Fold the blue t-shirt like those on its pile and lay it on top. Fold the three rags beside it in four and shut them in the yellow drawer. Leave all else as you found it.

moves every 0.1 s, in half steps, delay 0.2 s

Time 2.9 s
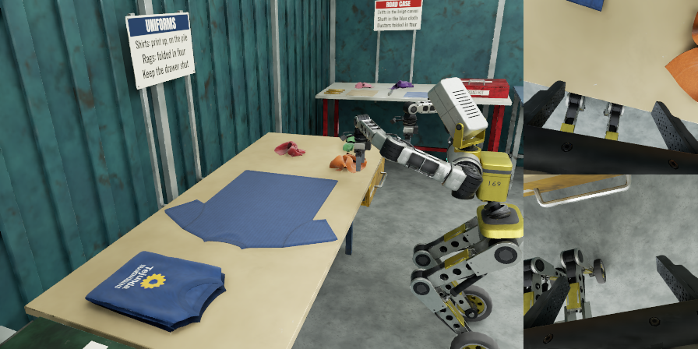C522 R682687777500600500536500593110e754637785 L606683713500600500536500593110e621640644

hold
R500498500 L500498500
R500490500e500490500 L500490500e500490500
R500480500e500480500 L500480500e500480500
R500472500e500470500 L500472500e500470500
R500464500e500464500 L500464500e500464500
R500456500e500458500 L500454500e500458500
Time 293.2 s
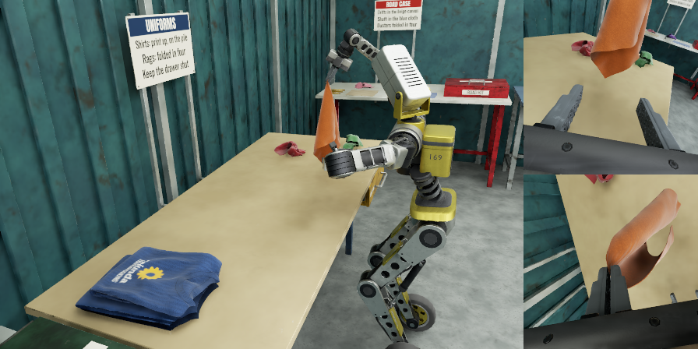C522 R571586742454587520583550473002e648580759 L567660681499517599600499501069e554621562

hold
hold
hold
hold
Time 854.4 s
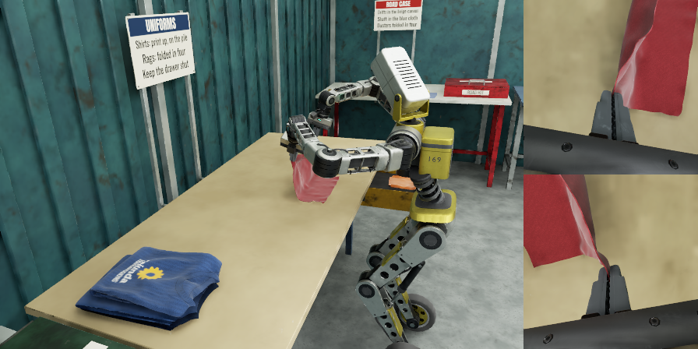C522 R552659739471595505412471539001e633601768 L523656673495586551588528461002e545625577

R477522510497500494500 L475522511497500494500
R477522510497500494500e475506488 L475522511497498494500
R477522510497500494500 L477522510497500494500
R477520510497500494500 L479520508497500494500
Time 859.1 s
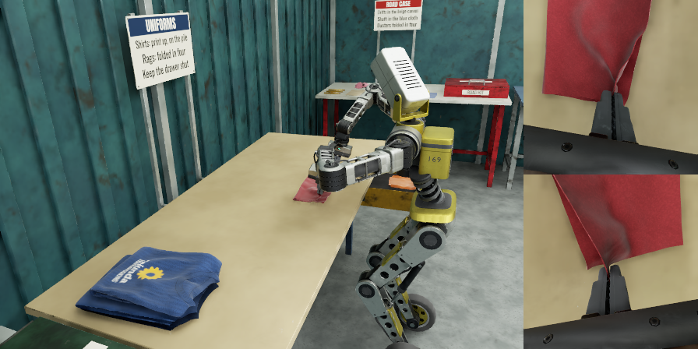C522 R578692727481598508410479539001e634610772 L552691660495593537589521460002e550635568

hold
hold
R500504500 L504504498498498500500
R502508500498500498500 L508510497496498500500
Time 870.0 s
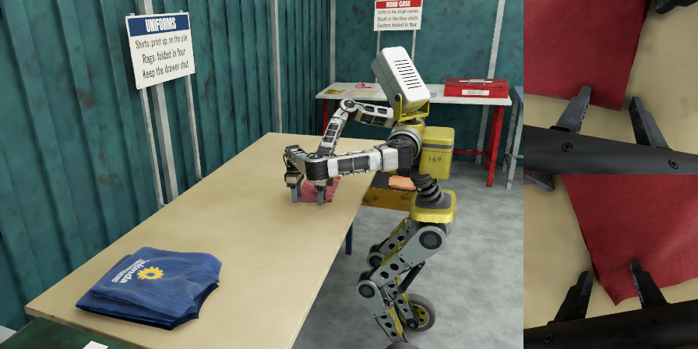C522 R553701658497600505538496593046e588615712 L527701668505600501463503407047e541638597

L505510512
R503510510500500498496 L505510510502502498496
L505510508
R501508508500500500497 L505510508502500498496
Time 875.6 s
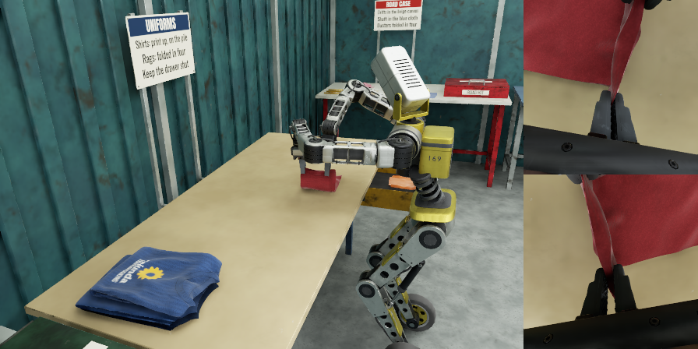C522 R563678683497600507538495592010e601597736 L537678693507600502463504407003e542628621

R511492531 L511492533502500500500
R513496531 L511496533
R513502533502500500500 L511502533
R514510535 L514510535502500500500
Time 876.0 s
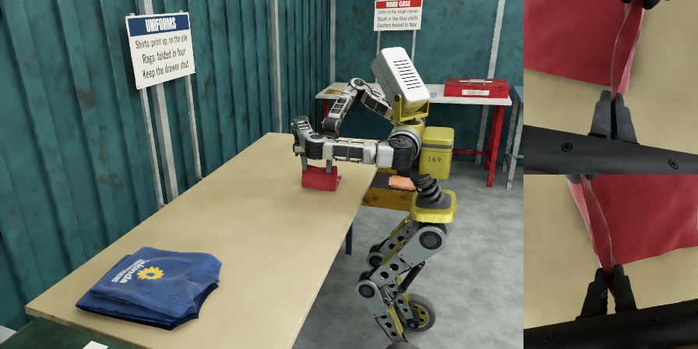C522 R566677690497600507538495592010e605597742 L540677700507600503464505407003e544627627

R514512535e516498522 L514512537
R516512535502500498500e518498522 L514514537502500500500
R516512535e518500522 L514514535502500500500
R514514535 L514514535
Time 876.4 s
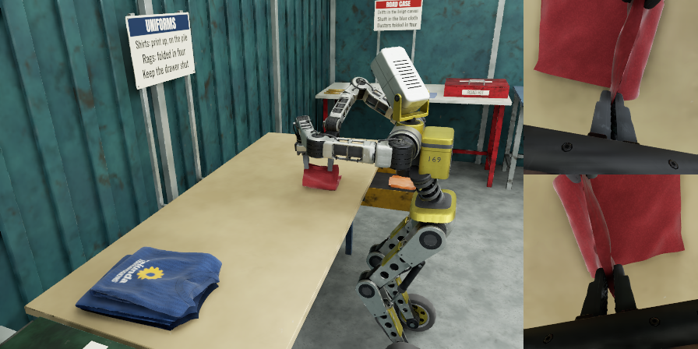C522 R569679697498600508538493592010e609597747 L543680708507600504463506407003e546629634

R511516531502500500500 L511516531502500500500
R511522527 L511520527
R508522523502500500500 L509522525502500500500
R511522525502500498500 L509524525502500500500
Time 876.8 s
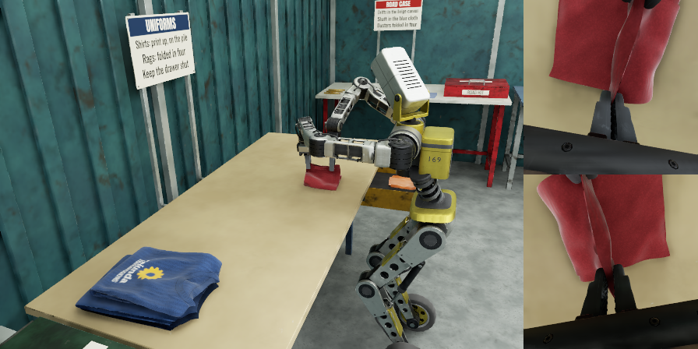C522 R571683704498600509538492592010e612599752 L546683715508600505464507407003e549631641

R511524525 L509524525502500500500
R508522523502500500500 L508522523
R505514514 L506514516
hold
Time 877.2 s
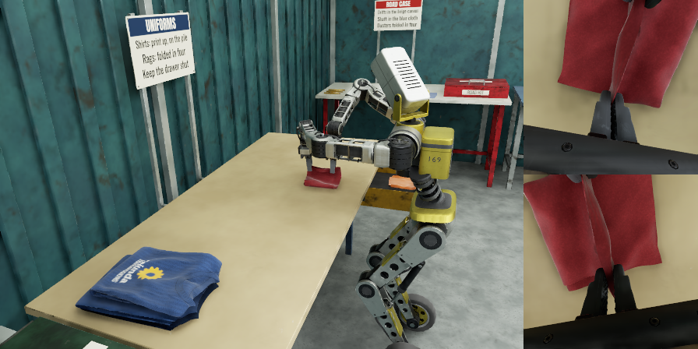C522 R573688710499599510538491592010e614601755 L548688720508600506464508407003e552634645

hold
hold
hold
R503506506 L501504506502500500500
R503512514 L503510512
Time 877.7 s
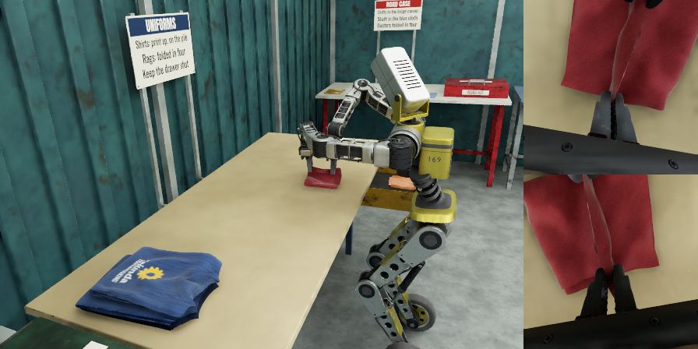C522 R574689710499599511538491592010e614601755 L548689721508600506464508407003e553634646

R506514518500500498500 L506514516502500500500
R506514516 L506514516
R503514514 L505512514502500498500
R504516516502498500500 L505512514
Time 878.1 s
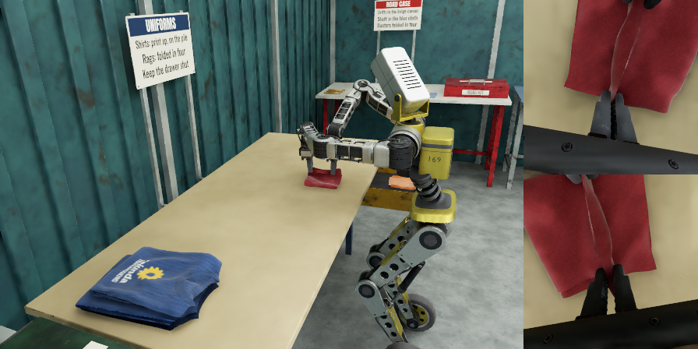C522 R574691713499599511538490592010e615603757 L549691723508599507464510407003e554636648

R504516516 L505514514502500500500
R505514514502500500500 L505514514504500500500
R505514514e500500500 L503514514
R503514512502500500500 L503514512502500500500
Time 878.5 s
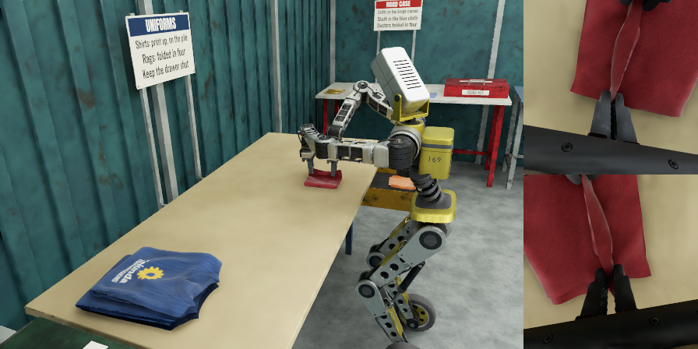C522 R575694716499599512537489592009e615604759 L550694726509599508464511407003e556637650

R503508508 L503510508
hold
hold
hold
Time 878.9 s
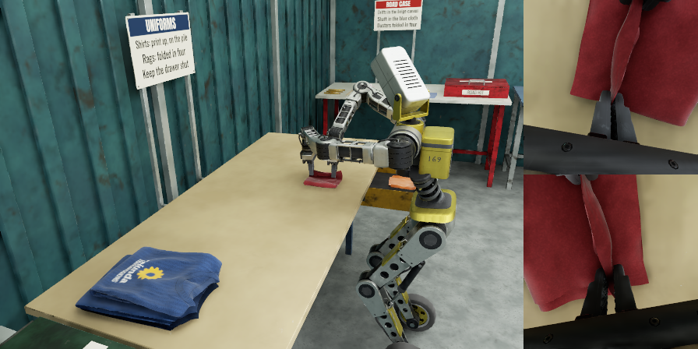C522 R576696718500599513537488592009e616604759 L551696728509599509464512408003e558638652

R500500500502500500507 L500500502500500500505
R500500500502500500510 L503500506500500500511
R500502502 L503500506
R500500504500502500497 L503500506500500498504
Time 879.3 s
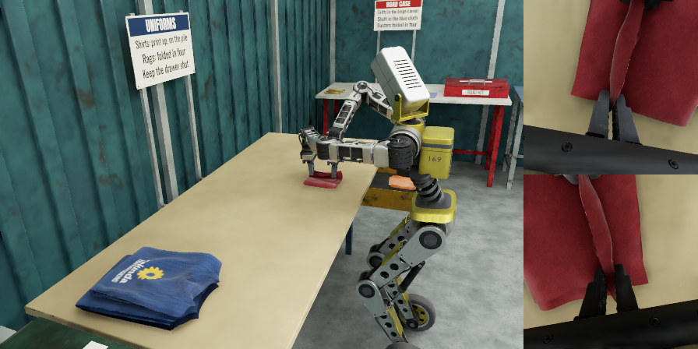C522 R576696718500599514537488592019e615604758 L551696729509599509464512408014e558638652

R502500504 L503500506
R502500504500500500505 L503500506500500500504
L502500504
R500500504500500500509e505512510 L502500504500500500504
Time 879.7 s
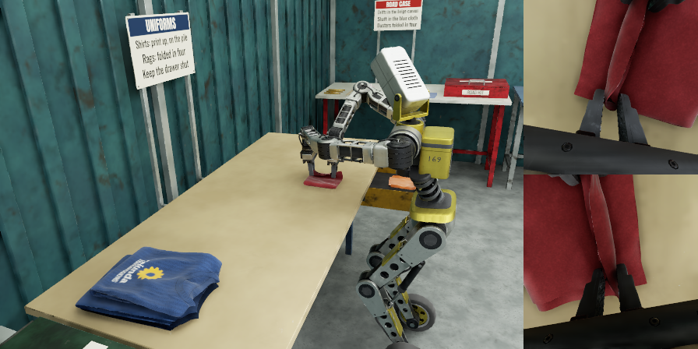C522 R576696719500599514538488592016e616604759 L551696730510599509464512408022e559638654

R503500506 L502500504
R503500506500500498504 L503500506500500500504
R502500504 L503500506
R502500504500500500500 L503500506
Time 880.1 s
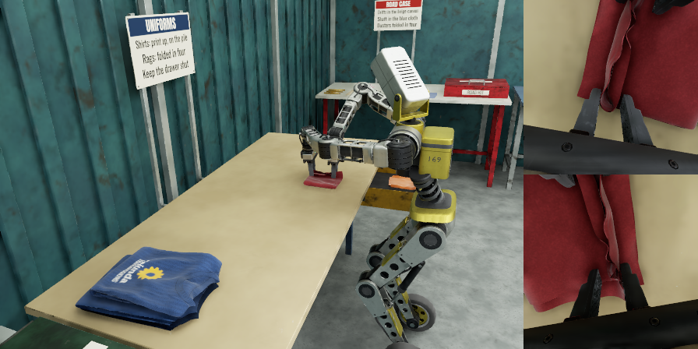C522 R577696720500599514538487592030e617606760 L552696731510599509464512408030e560639655

hold
hold
hold
R501500506 L500502504502500500500
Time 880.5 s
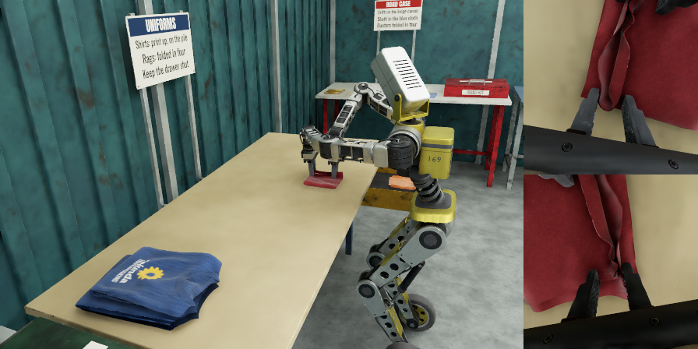C522 R577697720500599514538487592030e617606761 L552696732510599509464512408030e561638656

R503502512 L505502510
R506502516502500500500 L507502513504500500500
R507502513e511512513 L507502513
R505502514e514518517 L505504514502500500500
R505502514e511514513 L507504513502500500500
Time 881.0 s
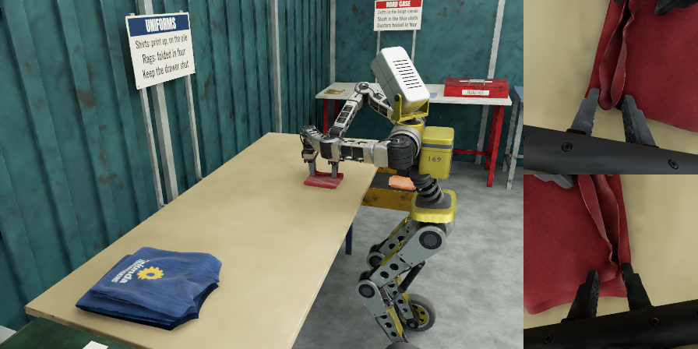C522 R578697723500599514538487592030e619607763 L553697734510599512464514408030e562639657

R508502515502500500500e511508511 L508502515504500500500
R508502517504500500500 L508500515506498497500
R508502519504500498500 L508500517506498497500
R508500517 L508500517506500497500
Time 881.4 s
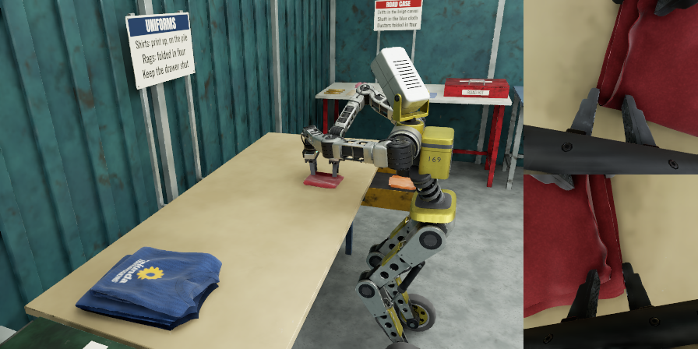C522 R579697726500599515538486592030e622609765 L555697737511598514464517408030e564640659

R508500517502500500500 L508500519506500497500
R508500517504500500500e511510511 L508500517508500497500
R506498516e511516511 L505498514508500497500
R505498512502500498500e511512511 L503496510508500497500
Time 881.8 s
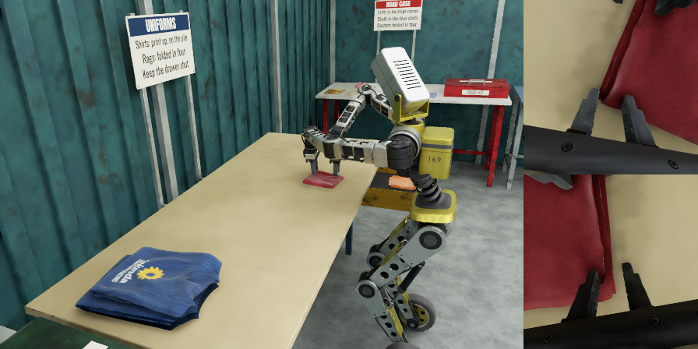C522 R581697730501598517537484591030e624610767 L556697741513598518465521409030e566640660

R505496512e509504505 L505494508508500497500
R503494510502500500500e506500503 L505494508508500497500
R503490506 L502492504506500497500
R504486502 L502486502
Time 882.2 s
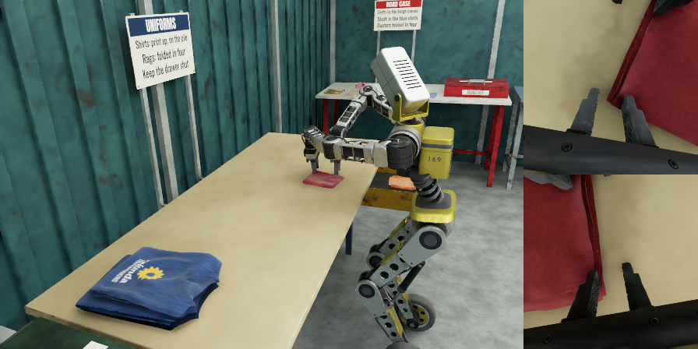C522 R582697732502598519537482591030e627611769 L557696743515596524465527410030e565641659

R504484500 L502484500502498500500
R502484500 L502484500502498500500e491490491
R502484500 L502484498502500500500e489484493
R502484502 L502486498e493490495
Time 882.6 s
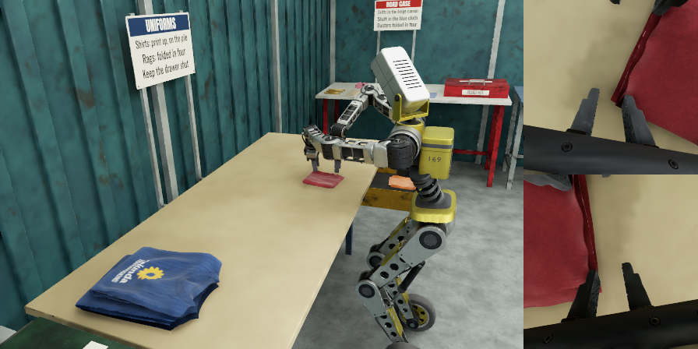C522 R583694733502598519537481591030e628610769 L558694743515595526466530411030e563639657

R502490502 L500492500
hold
hold
hold
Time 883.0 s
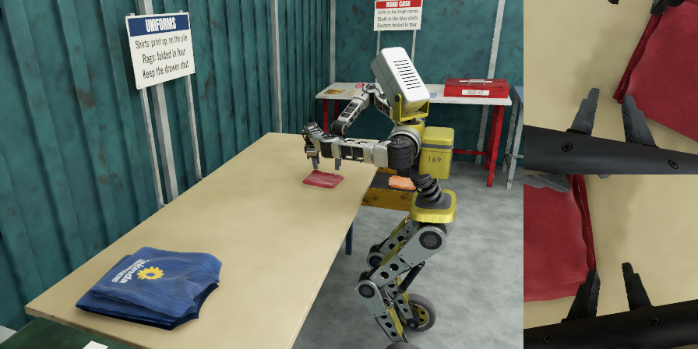C522 R583691733502598519537481591030e629609769 L558691743515595527466531411030e562638657

R498492496500502500503 L489484475498500500500
R497482492498502500504 L481466452494500501500
R497476490496502502500 L474458442492502503500
R497478492496502502500 L476462444492502503500
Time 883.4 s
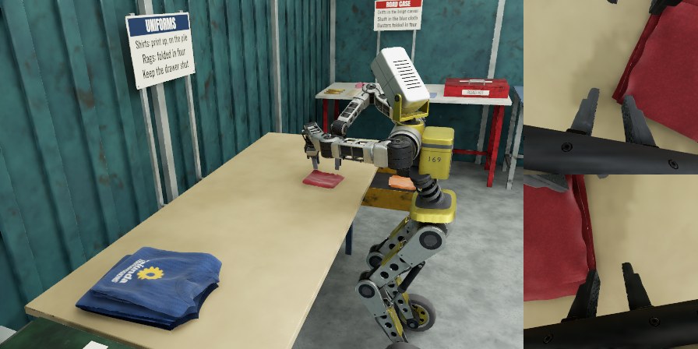C522 R583690733502598519538482591034e629608769 L557689740515595526466529411030e558636653

R495484490496504500500 L476470440492496503500e465478449
R490490485496502500504 L474480436494490503500e462480441
R490494483496502500500 L474486436496488502500
R490494485496502500500 L474486436496488502500
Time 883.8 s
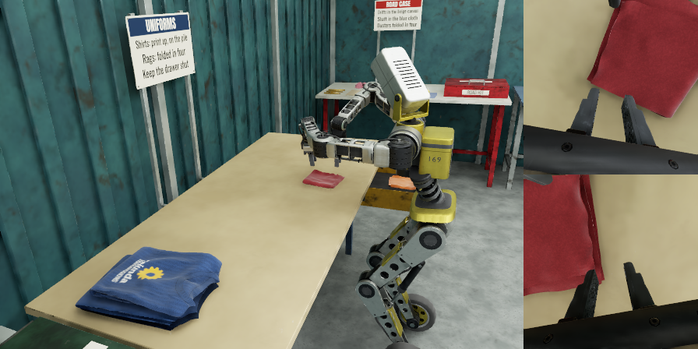C522 R582686730501599516540485590038e629607769 L551681727512597521467524409030e550632642

R490492485496502500500 L474482436498488504500
R490494483496502500504 L474484436498488504500
R490494483 L474486436496490502500
R490492485496500500500 L474484436496490502500
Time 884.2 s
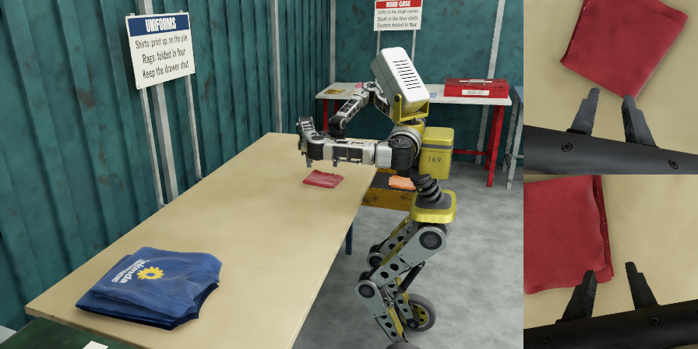C522 R580684727501599513541488590042e628607768 L546678713508598521475522406030e544630628

R490492485496502500500 L476484436496488504500e488484439
R490494483496502500505e491492493 L476484436498486502500e490484441
R488496483496502500500 L478488436500482498500e492492437
R484498483 L478492438503478494500
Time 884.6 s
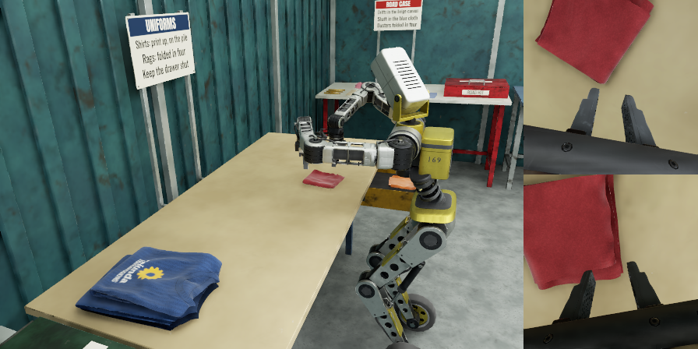C522 R578683723501599511542490590047e626607766 L540675699503598519483519403030e541628615

R482502482498502500500 L480496440505474489500
R480500482498502500504 L480494440505474489500
R482500482496502498500 L482494438503474490500
R482500484496502498503 L482494438503474490500
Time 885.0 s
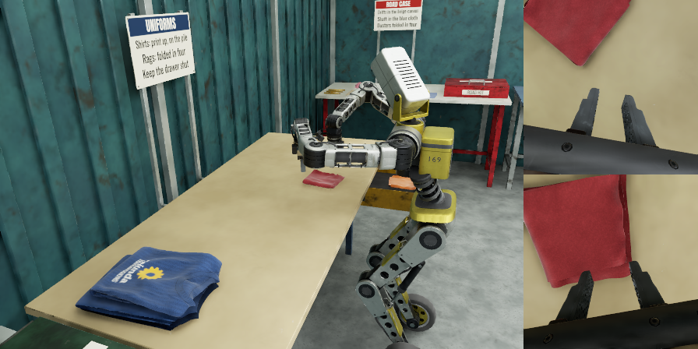C522 R574682720501600509544492590051e621606764 L535673686505597523501523403030e540629600

R482502484 L480494438505474489500
R482500484498502500500 L480494438505474489500
R482500482 L482494438505474489500e518498436
R482500482498502498505 L482494438505474489500
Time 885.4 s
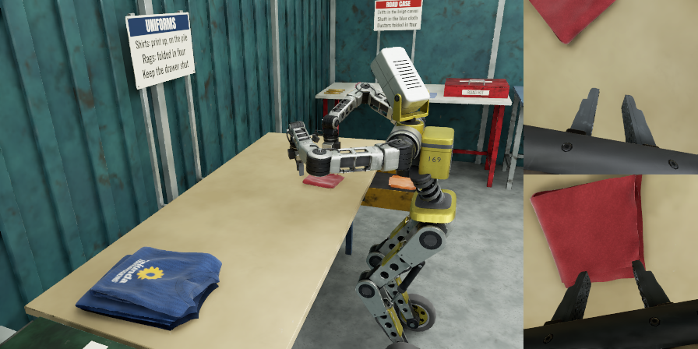C522 R571683716502600506544493589054e617607761 L531671672507596527522525406030e542630586

R480504478 L479494434503472490500
R478506476498502500503 L477496430503472488500
R475508474 L477498428503472488500
R475508472 L477498428503472488500
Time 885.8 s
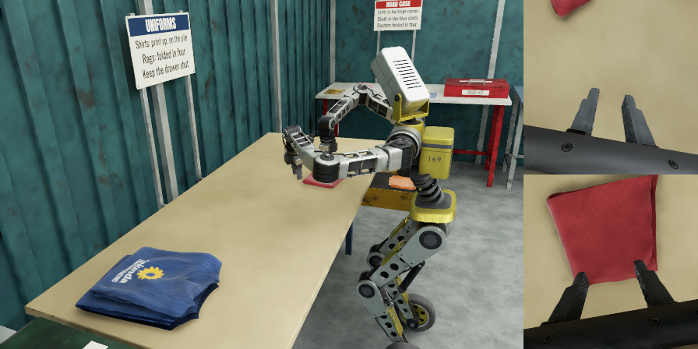C522 R566683711503600505546494589062e613608758 L526670658509594532543525413030e547631572

R475508472 L477496426501472486500
R477506474500502502500 L477496432501474488500
R486504485 L486498457501484492500
R496502496500500500503
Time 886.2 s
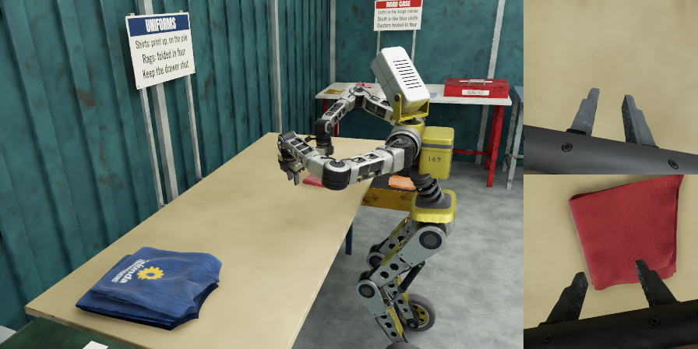C522 R561685706503600505546495588062e607609753 L521669642511593536562522425030e554632561

hold
R500500500
hold
hold
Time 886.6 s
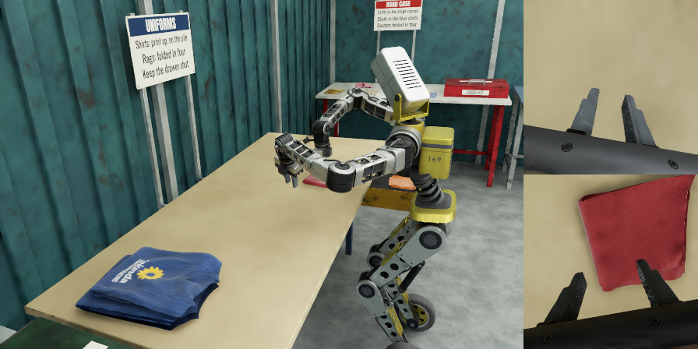C522 R560685705503600505547495588065e606610752 L520669639512592537566520428030e554632560

hold
R492516499498502502500e495502494
R481532496498504502500
R477538494498506500500 L498500500500498500500
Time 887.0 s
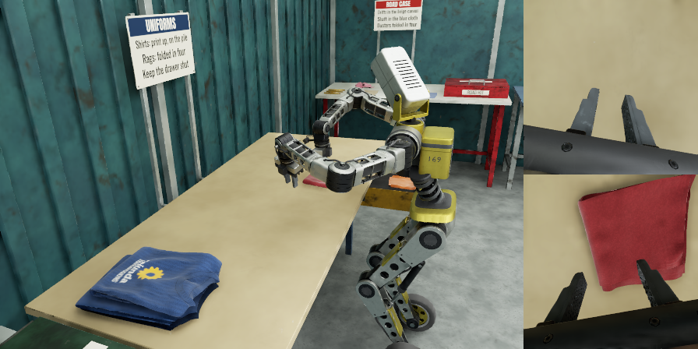C522 R559686704502600504547495588065e606610752 L520669639512592537566520428030e554632560

R479538494
R487536495500502500500
R498532498
R500520500
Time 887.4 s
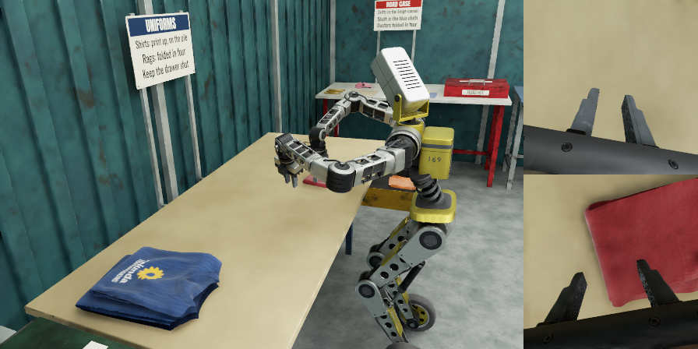C522 R555695703502600503550496587065e602615749 L520669639511592537566520428030e554632560

hold
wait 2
R500502500
R500506500
R500508500
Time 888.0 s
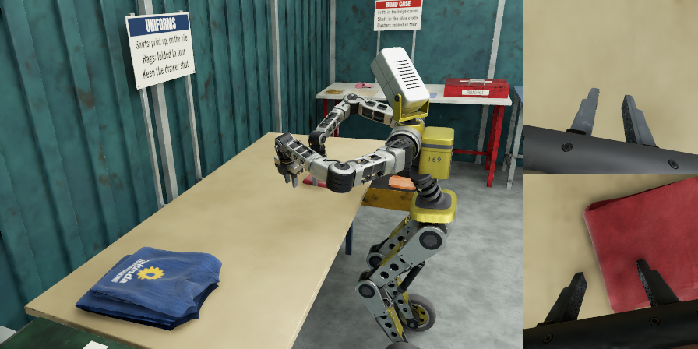C522 R555697703502600503550496587065e602616749 L520669639511592537566520428030e554632560

R500508502
R500510502
R500510500
R500510500
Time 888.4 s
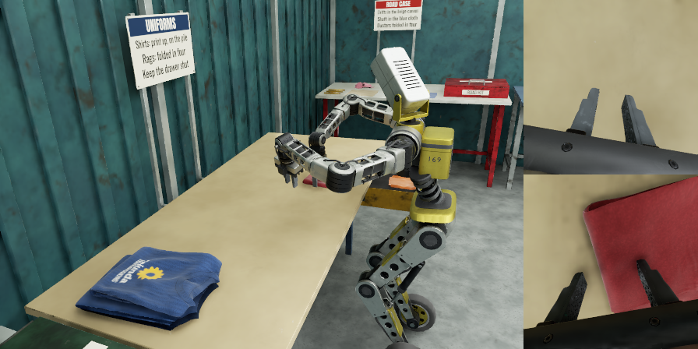C522 R555699703502600503550496587065e601617749 L520669639511592537566520428030e554632560

R500510500
R500510500
R502510500
R502512500
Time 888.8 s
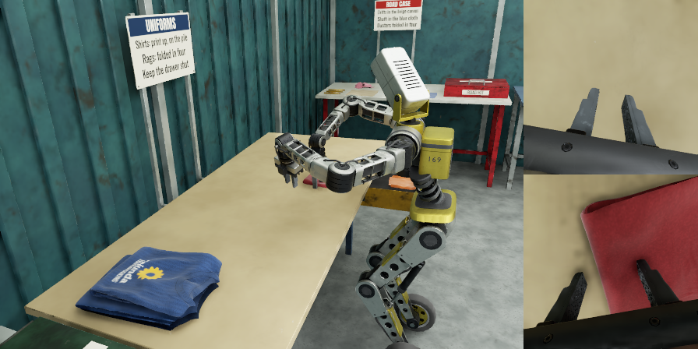C522 R555701703502600504550496587065e601618749 L520669639511592537566520428030e554632560

hold
R502510500
hold
L500500500
R502508500
R502508502500500500495
R502508504
R505508506498500500495
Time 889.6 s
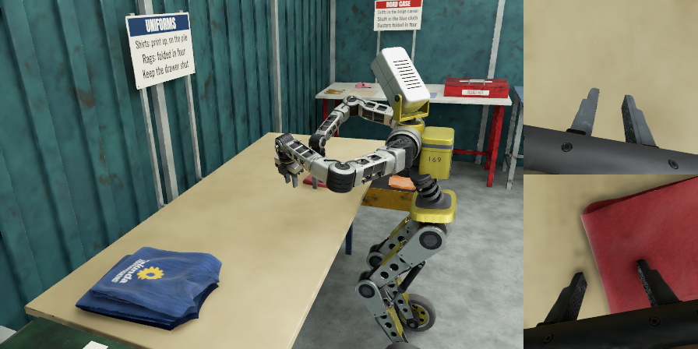C522 R555701703502600504550496587065e601618749 L520669639511592537566520428030e554632560

R505508506
R505508506500500500495
hold
R503508506498500500496
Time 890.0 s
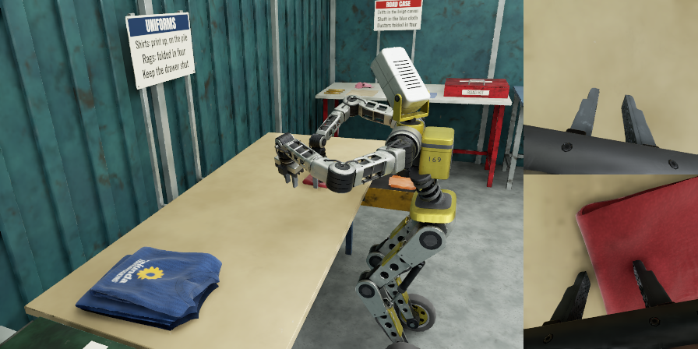C522 R556701704502600504550496587050e602618749 L520669639511592537566521428030e554632560

R505508506
R505510506498500500495
R505508506
R505508506500500500496
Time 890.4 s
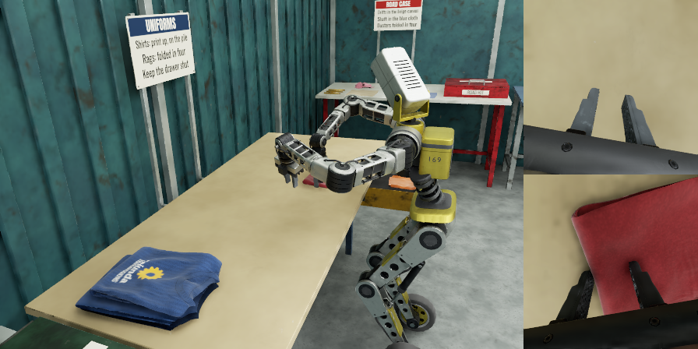C522 R556701705501600504550496586041e602618750 L520669639511592537566521428030e554632560

R505510508
R505510506500500498496
R505508506
R503508506498500500495
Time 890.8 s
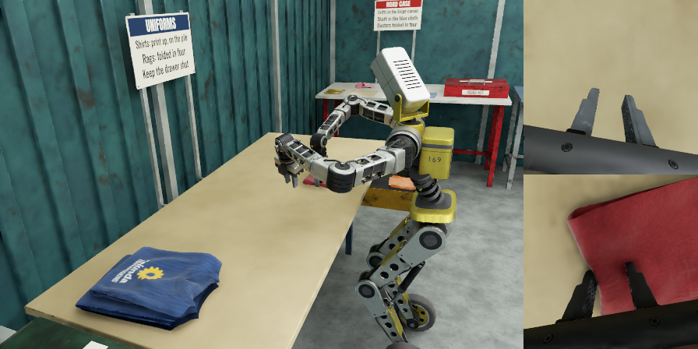C522 R557701706501600504550496586033e603618751 L520669639511592537566521428030e554632560

R505510508
R505510506500500500496
R505510506
R505508506500500498495
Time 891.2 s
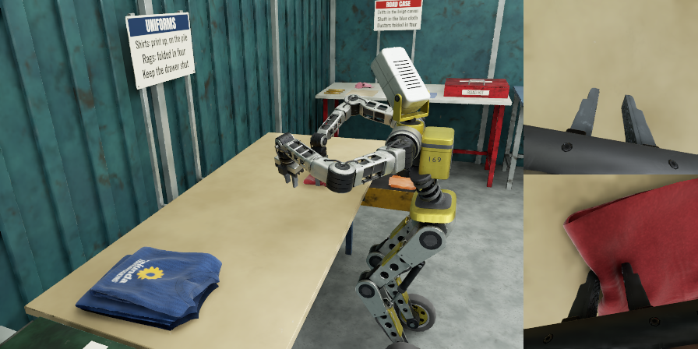C522 R557701707501600504550496586025e604618752 L520669639511592537566521428030e554632560

R505510508
R505510506498500500496
R505510508
R505510506500500500495
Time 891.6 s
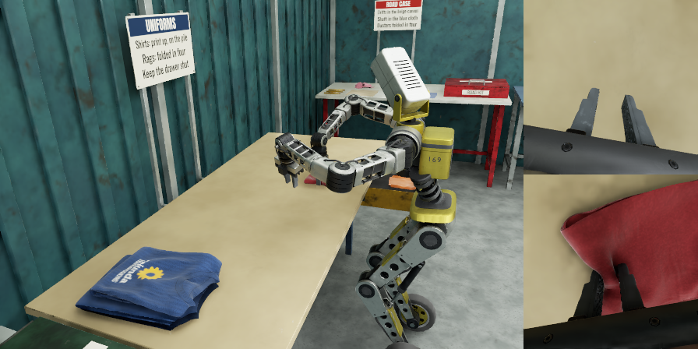C522 R558701708502600504550496587016e604618753 L520669639511592537566521428030e554632560

R505508508
R507510507500500498493
R507510509500500498493
R507510509
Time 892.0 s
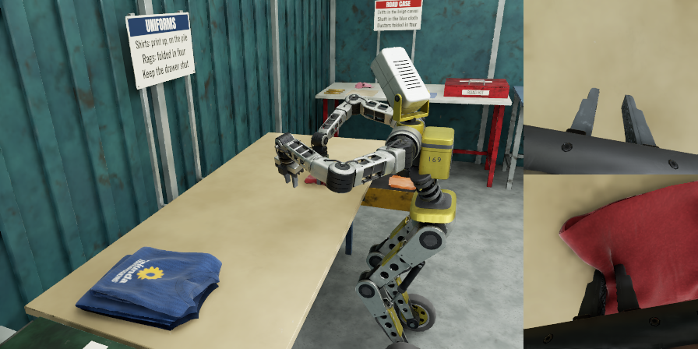C522 R558700709501600503550497587007e605618754 L520669639511592537566521428030e554632560

hold
hold
R504510504500500498490
hold
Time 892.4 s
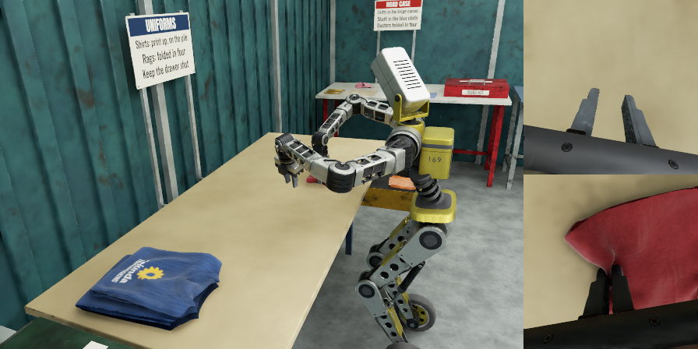C522 R559700709501600503550497587006e606618754 L520669639511592537566521428030e554632560

hold
hold
R504500504 L505502514506498495512e498498500
R504490504502502498500 L513504527511496491525e498498500
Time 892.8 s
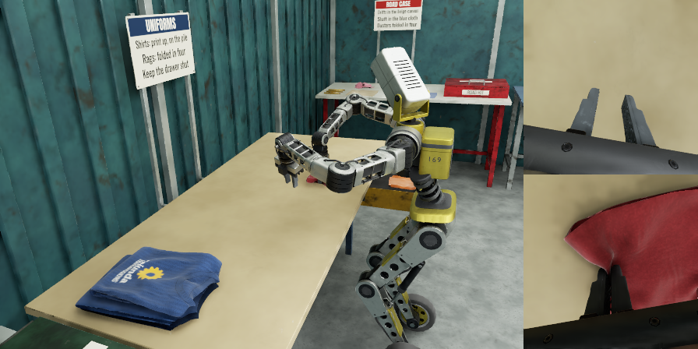C522 R559700710501600503550497587004e606618754 L520669639511592537566521428030e554632560

R500480502 L517502532515496488500
R500474500502500500500 L517502530515496488508
R502474504 L515504527513494489500
R503478506 L514506523511494491508
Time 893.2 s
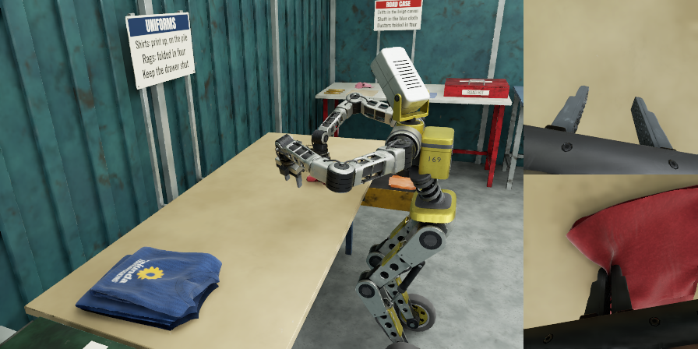C522 R559697710502600504550495586004e606616755 L523670645517587546570522432063e554632561

R503478506 L512506521509496491500
R503476506 L512506519509496491509
R503476506498500500500 L512506519509494489500
R505478506 L512504519509494491506
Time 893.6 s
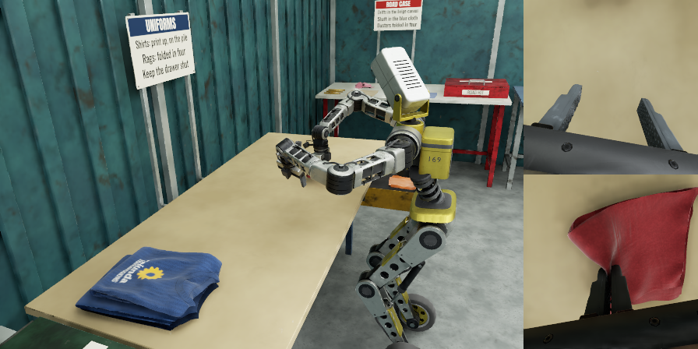C522 R560692711502600504550495586004e608613756 L526671649521582553574521436080e554634561

R507476509 L512506521509496491500
R507476511 L512508521509496491507
R507476513498498502500 L510508519509496491500
R507474513 L512506519507498491507
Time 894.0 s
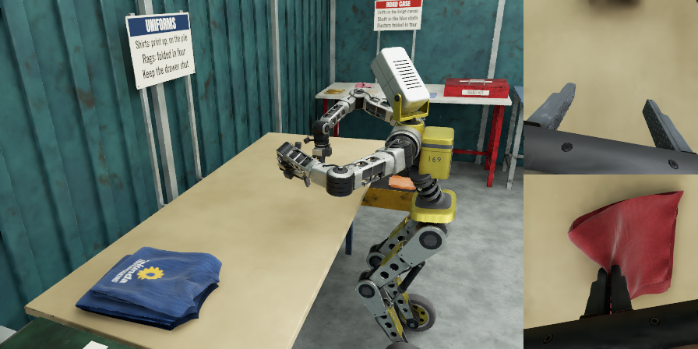C522 R561686713502600503550496586004e611611758 L529672654525577559578520441093e554636561

R507474513498498500500e517484508 L512506521507498491500
R507476511 L510506519507496491500
R503486508 L505504512506498495500
L502500504
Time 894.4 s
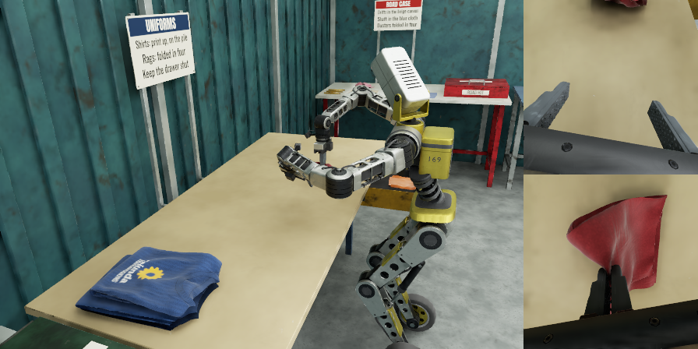C522 R563681716502600502549497587004e615608760 L531674658528572564581518444100e554638562

hold
hold
hold
R505490508498498502500
R510480515
